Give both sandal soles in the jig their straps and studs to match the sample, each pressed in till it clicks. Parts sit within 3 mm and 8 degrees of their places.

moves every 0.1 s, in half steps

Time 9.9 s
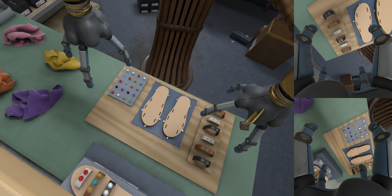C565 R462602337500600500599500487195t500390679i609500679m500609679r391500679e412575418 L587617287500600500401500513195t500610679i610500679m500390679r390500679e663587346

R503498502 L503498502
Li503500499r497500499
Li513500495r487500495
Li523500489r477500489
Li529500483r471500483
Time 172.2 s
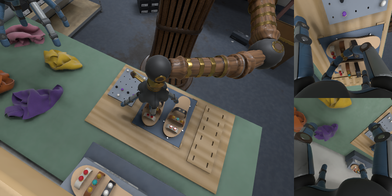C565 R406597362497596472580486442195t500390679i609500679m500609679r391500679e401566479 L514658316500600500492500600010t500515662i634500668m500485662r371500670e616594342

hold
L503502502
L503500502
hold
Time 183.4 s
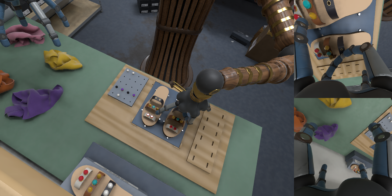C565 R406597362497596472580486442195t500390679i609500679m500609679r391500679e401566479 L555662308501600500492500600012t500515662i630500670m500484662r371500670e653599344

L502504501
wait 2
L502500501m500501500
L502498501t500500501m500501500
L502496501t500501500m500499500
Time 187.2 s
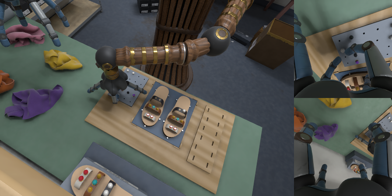C565 R406597362497596472580486442195t500390679i609500679m500609679r391500679e401566479 L471671336500600500500500600022t500521663i646500658m500479663r354500658e573596358

L502508501
L502518501
L502526501
L502528501
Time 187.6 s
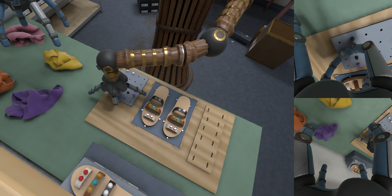C565 R406597362497596472580486442195t500390679i609500679m500609679r391500679e401566479 L471676336501600500500500600022t500521663i646500658m500479663r354500658e573598359

L503522502
L503514502t500497500m500502500
L502508501t500495500m500505500
L502504501
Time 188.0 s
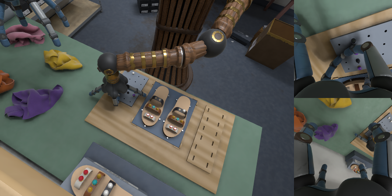C565 R406597362497596472580486442195t500390679i609500679m500609679r391500679e401566479 L471679336500600500500500600015t500517662i646500658m500482662r354500658e573600360

L503502502t500496500m500504500
Lt500496501m500501501
Lt500501500i499500501m500500499r502500501
Lt500501500i498500502r503500502
Lm500501499r503500503
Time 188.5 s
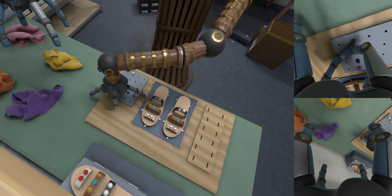C565 R406597362497596472580486442195t500390679i609500679m500609679r391500679e401566479 L471679336500600500500500600012t500515662i645500659m500483662r357500659e573600360

Li498500502r502500502
L503498502m500502500r503500503
L503490502t500499500i497500503m500503499r504500503
L503476502i496500504r506500504e493484499
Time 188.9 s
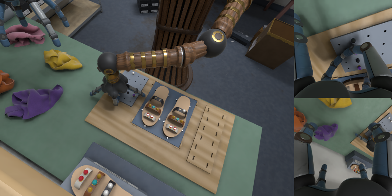C565 R406597362497596472580486442195t500390679i609500679m500609679r391500679e401566479 L471678336500600500500500600012t500516663i642500661m500484662r360500663e573600360

L503452502t500498499i495500504r506500504e494470495
L506434499i496500503r507500505
L517428498500502500500r506500504
L532428492500504500500r506500504
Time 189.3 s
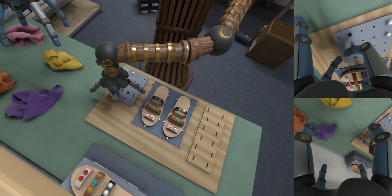C565 R406597362497596472580486442195t500390679i609500679m500609679r391500679e401566479 L473664335500600499502501600012t500515662i634500667m500484662r368500668e575594356

L554432484500504500500i502500498
L574440477501506498500e560478466
L591460473501508498500e577488464
L599482472503510500500e586500466
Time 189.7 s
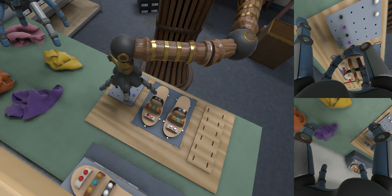C565 R406597362497596472580486442195t500390679i609500679m500609679r391500679e401566479 L490653330500600499507501600012t500515662i631500669m500484662r370500670e591590348

L603496470503510500500e585506471
L602500469501508498500e587510477
L603500470501508498500e586510482
L603500470501510498500e581506485
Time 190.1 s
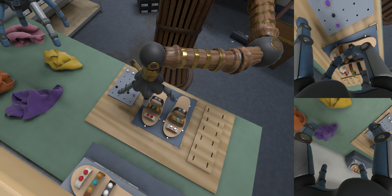C565 R406597362497596472580486442195t500390679i609500679m500609679r391500679e401566479 L512653323499600499514501599012t500515662i631500670m500484662r370500670e613591342

L602500469501510498500e584506491
L601500470501508498500e583506495
L602500472501508498500e581504498
L601500470501510498500e578502501
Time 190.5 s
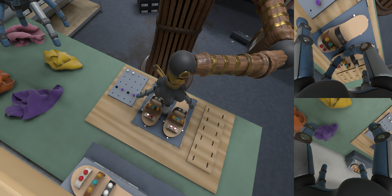C565 R406597362497596472580486442195t500390679i609500679m500609679r391500679e401566479 L534654316499600499521501598012t500515662i631500670m500484662r370500670e633592341

L594498472501508498500e569502504
L583498477501506498500e557500505
L559500483501506498500
L539500490
